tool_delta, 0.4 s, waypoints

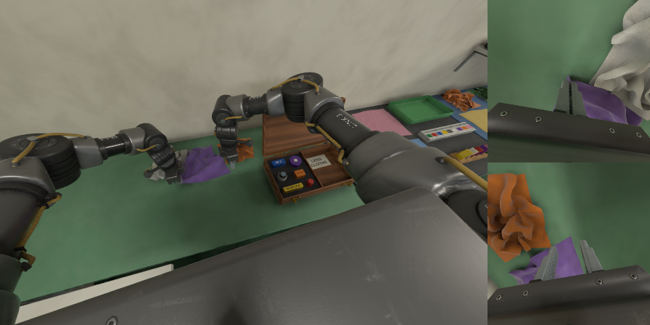R -58 626 428, 0 100 0, 28 0 -96, 40. L -300 679 361, 0 100 0, -28 0 96, 2. Base. Camera 709, 0 83 56, 100 0 0

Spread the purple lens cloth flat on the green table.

R500500500500500500500 L515484500500500501498 B500500500
